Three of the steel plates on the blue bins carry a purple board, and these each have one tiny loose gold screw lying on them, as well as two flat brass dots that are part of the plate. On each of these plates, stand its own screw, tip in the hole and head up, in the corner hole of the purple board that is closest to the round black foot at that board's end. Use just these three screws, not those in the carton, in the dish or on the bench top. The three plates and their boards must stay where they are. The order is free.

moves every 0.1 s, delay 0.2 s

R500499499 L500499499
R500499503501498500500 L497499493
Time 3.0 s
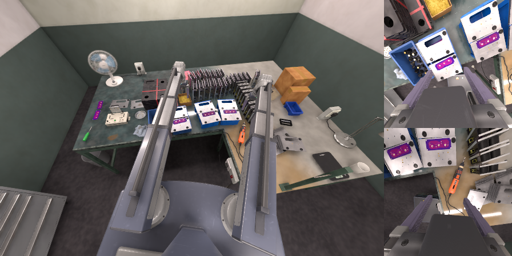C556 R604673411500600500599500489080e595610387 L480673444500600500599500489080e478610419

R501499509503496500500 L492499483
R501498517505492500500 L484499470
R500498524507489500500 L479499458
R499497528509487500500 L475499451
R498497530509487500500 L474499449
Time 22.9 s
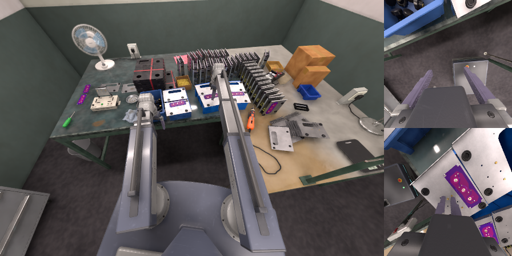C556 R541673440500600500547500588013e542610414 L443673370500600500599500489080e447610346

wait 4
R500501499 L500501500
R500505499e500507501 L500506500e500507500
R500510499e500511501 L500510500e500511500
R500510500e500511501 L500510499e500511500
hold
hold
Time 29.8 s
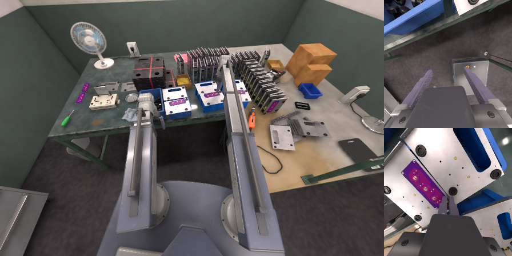C556 R552673462498600497547504588005e553610439 L443673370500600500599500489080e447610345

hold
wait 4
R500497500 L501498500
R500492500e500494501 L501492500e500494500
R500487499e500488501 L500487499e500488500
R500487499e500488500 L500487499e500488500
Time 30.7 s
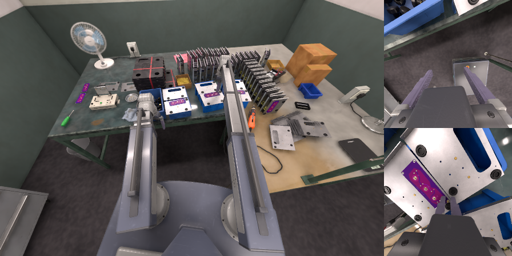C556 R552673462498600496547504588013e553610439 L443673370500600500599500489080e447610346

R500492499
hold
hold
hold
hold
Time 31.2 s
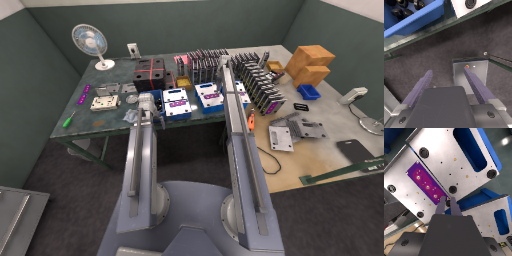C556 R552673462498600497547504588013e553610439 L443673370500600500599500489080e447610346

R490498493
R477498487500501500500
R461498478
R453498473501501499500
R447498470501501499500
R447498470501502500500
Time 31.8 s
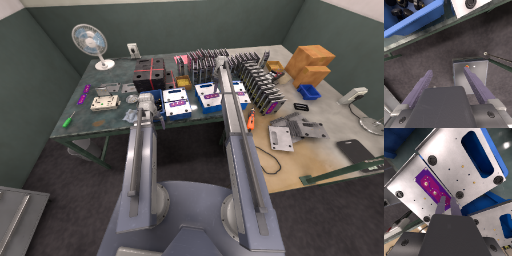C556 R545673458498600496548504588013e546610435 L443673370500600500599500489080e447610346

R447498471
R446498470500502500500
R446498470
R446498470501501499500
R447498470501501500500
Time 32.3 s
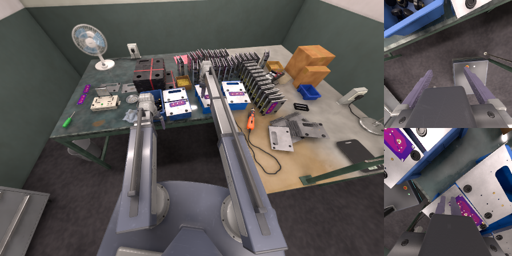C556 R519673444498600498550503587013e523610420 L443673370500600500599500489080e447610346

R447498470501502500500
R447498470
R448499471501501500500
R452498473501501500500
R457498476
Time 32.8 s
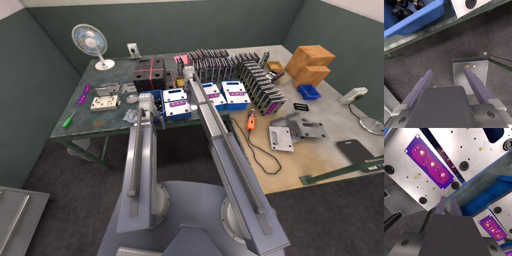C556 R492673429500600499552501585013e500610405 L443673370500600500599500489080e447610346

R469498482500501500500
R480499488
R491499494
hold
R500499500
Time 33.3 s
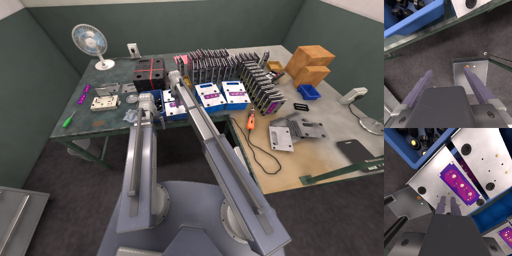C556 R474673419500600500553500585013e484610395 L443673370500600500599500489080e448610346

hold
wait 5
R502498500
hold
hold
hold
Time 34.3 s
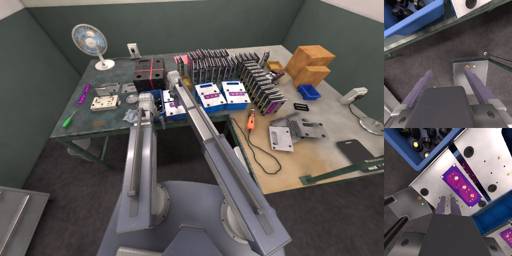C556 R473673418500600500553500585013e483610395 L443673370500600500599500489080e447610346

hold
hold
hold
R499498499
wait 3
R500499499
R500503499e499504500 L500503499e500504500
R500508499e500509500 L500508499e500509500
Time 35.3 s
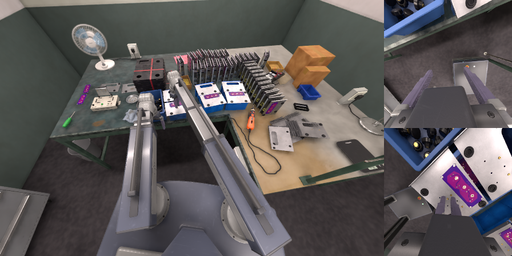C556 R473673418500600500553500585013e483610395 L443673370500600500599500489080e447610346

R501511500e500513500 L500512500e500513500
R501508500e500509500 L501508500e500509500
hold
hold
hold
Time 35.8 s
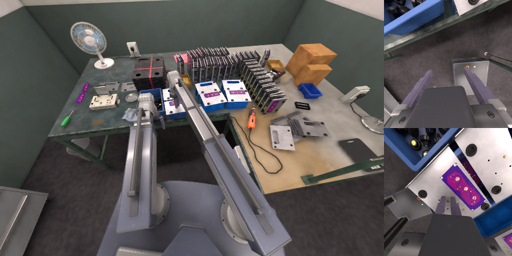C556 R473673418500600500553500585013e483610395 L443673370500600500599500489080e447610346

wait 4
R501499500500500500487
hold
hold
R500499499
hold
hold
hold
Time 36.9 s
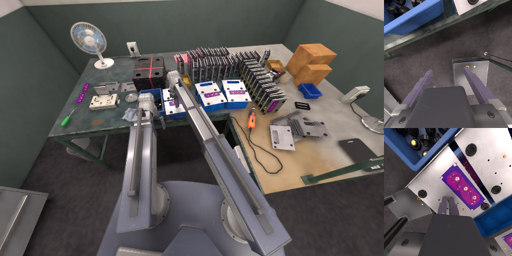C556 R473673418500600500553500585005e483610395 L443673370500600500599500489080e447610346

hold
R501497500 L500497500
R501493500e500494500 L500493500e500494500
R501489500e500490500 L501489500e500490500
R500489499e500490500 L501489499e500490500
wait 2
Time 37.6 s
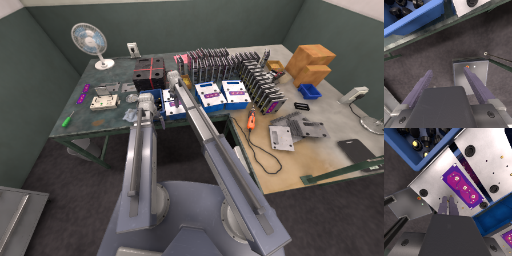C556 R473673418500600500553500585005e483610395 L443673370500600500599500489080e447610346

hold
R501499500
hold
R501499501
R505499508
R510499517
R516499529
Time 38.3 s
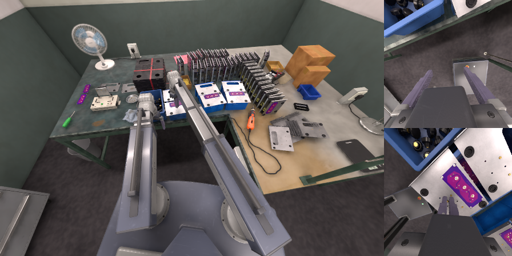C556 R473673418500600500553500585005e483610395 L443673370500600500599500489080e447610346

R520499537
R521499539
R520499535
R515499526
R510499517
